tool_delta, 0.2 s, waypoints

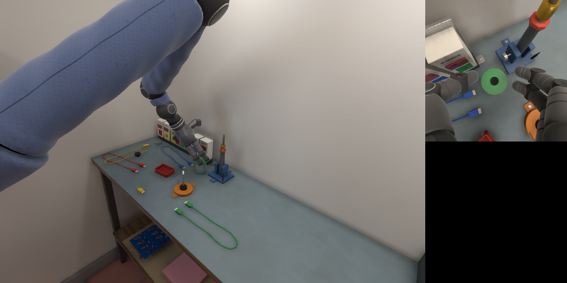R -27 490 836, 52 84 15, 27 0 -96, 63, tips 0 -44 170, 15 42 171, -15 42 172. Base. Camera 1354, 2 45 89, 100 -4 0

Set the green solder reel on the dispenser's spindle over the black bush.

R491498516500500500499t500500500i500500500m500500500 B500500500
